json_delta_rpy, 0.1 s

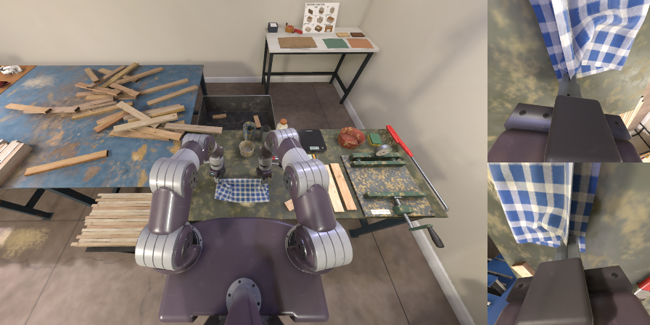R 443 -122 814, -24 -5 -97, 94 23 -24, 4. L 450 157 816, -21 8 -97, -90 37 23, 2. Base. Head 0 57. Camera 13 0 1694, 54 0 -84, 0 -100 0

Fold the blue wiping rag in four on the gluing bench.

{"right": {"position": {"x": -0.1, "y": -0.2, "z": 0.4}, "rotation": {"roll": 0.0, "pitch": -0.2, "yaw": 1.6}, "grip": 0.00}, "left": {"position": {"x": 0.2, "y": 0.5, "z": 0.1}, "rotation": {"roll": 0.0, "pitch": -0.2, "yaw": -3.0}, "grip": 0.01}}
